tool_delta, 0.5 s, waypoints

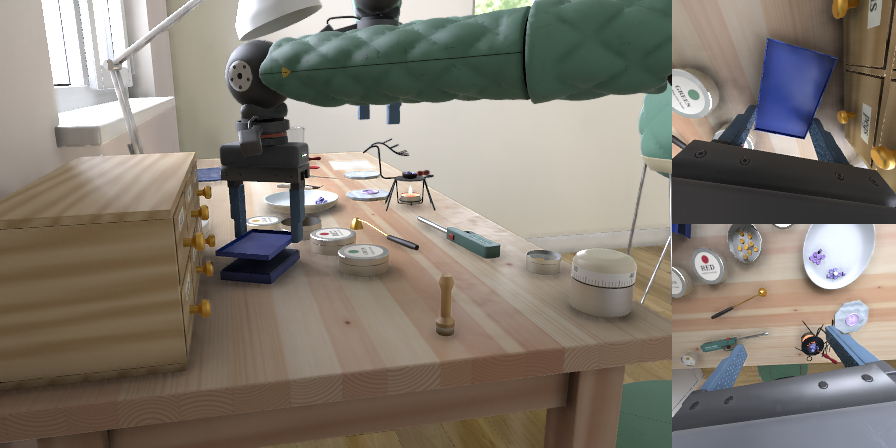R 70 68 977, 0 100 0, -35 0 94, 110. L -98 208 747, 0 100 0, -96 0 29, 73. Camera 253, -1 26 97, 100 2 0

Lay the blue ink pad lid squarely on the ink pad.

R500500500500500500500 L500499515501499499494
